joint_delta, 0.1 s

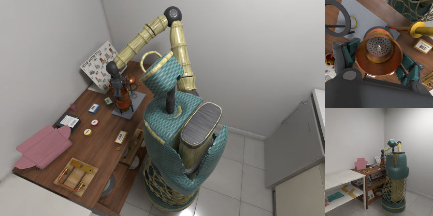R joints 144 29 54 127 -52 -63 43, 516 -35 201, 0 0 -100, -52 86 0, 97. Torso joints 519. Base. Camera -254 440 1091, 39 -49 -78, -79 -62 -1

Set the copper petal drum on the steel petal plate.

R498498498500498504501490 B500500500
